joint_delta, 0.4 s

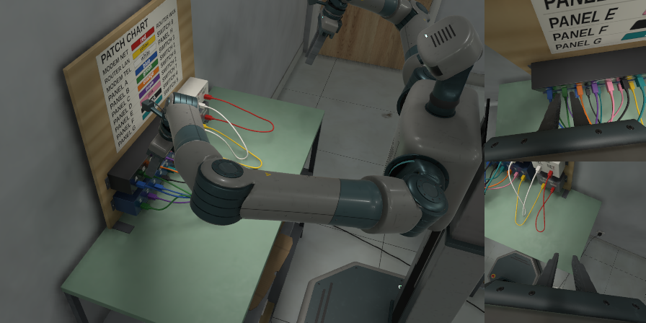R joints 100 83 -69 127 -79 98 -150, 453 -436 270, 29 8 -95, 26 -97 0, 34. L joints 110 34 -110 95 -96 68 -117, 745 187 183, 42 -1 -91, 0 -100 1, 23. Torso joints 632. Base. Camera 211 977 1054, 24 -70 -67, -94 -34 2

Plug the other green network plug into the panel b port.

R500501500500500499499500 L529473507545486519572506 B500500500
